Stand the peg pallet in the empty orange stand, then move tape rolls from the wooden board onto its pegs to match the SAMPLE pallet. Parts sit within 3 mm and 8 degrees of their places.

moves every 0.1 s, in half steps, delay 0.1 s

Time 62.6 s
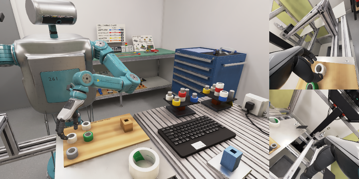C523 R389528351500600500543500410096t515488623i521606624m504606625e312509375 L432601380500600500534500594048t515484624i524422626m506422626e491573451

L500532500t500494500i500505500m500506500
L502518499i500505500
L500508500t500495500i500506500m500506500
Lt500496500i500506500m500506500
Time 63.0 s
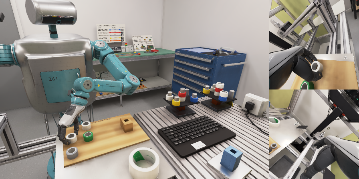C523 R389528351500600500543500410096t515488623i521606624m504606625e312509375 L432606380500600500534500594037t515479624i524427626m506427626e491575452

Lt500501500i500506500m500501500
Lt500497500i500502500m500502499
L501498502t501491498i499502499m500504498
L504486502t501485497i499504499m500506498
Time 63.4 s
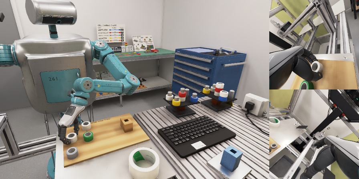C523 R389528351500600500543500410096t515488623i521606624m504606625e312509375 L432606380500600500534500594035t515480625i524430626m506429626e491575452

L514470505t501485497i499505498m500506498
L535452513i499507498m500508498
L560442525500498500500e548462526
L579444533
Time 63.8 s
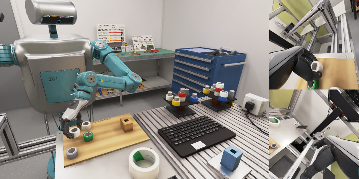C523 R389528351500600500543500410096t515488623i521606624m504606625e312509375 L437598382500600500534500594033t515478624i524430625m506429626e494572453

L587450536500496500500m500507498
L591458538501494502500
L594462539502494499500
L596466539502492499500
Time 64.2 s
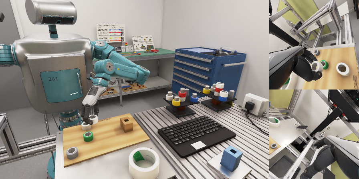C523 R389528351500600500543500410096t515488623i521606624m504606625e312509375 L459587391500600500530500595033t515478624i524430625m506430626e508563468

L596470539500490500500
L595474540501490502500
L598474541502490499500
L598474541500490500500
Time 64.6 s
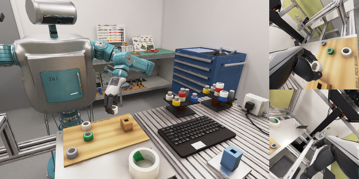C523 R389528351500600500543500410096t515488623i521606624m504606625e312509375 L480581400500600500523500597033t515478624i524430625m506430626e515556485

L598478541500488500500
L598480541500488500500
L599480539502488499500
L599482539502488499500
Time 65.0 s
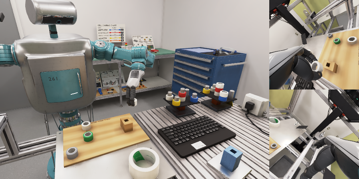C523 R389528351500600500543500410096t515488623i521606624m504606625e312509375 L501576408500600500515500599033t515478624i523430625m506430626e518548500

L598484541500488500500
L599486542500488500500
L599486542502488499500
L600486541502488499500
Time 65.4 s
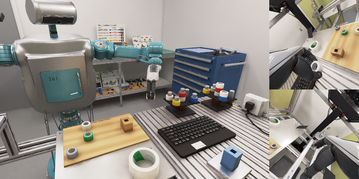C523 R389528351500600500543500410096t515488623i521606624m504606625e311509375 L522573417500600500506500600033t515478624i523430625m506430626e517541510

L599488542500488500500
L599492542500490500500
L599494539502490499500
L599496539502492499500
